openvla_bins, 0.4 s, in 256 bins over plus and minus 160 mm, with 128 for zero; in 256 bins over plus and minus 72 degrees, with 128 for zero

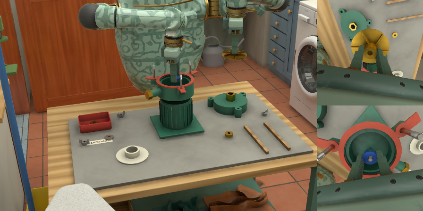R 60 -103 1592, 4 90 44, -29 44 -85, 30. L 275 -207 1598, 3 89 45, -16 45 -88, 28. Base. Camera 836, -4 -89 -45

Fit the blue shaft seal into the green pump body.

129 154 141 128 128 128 46 128 128 128 128 128 128 0 128 128 128
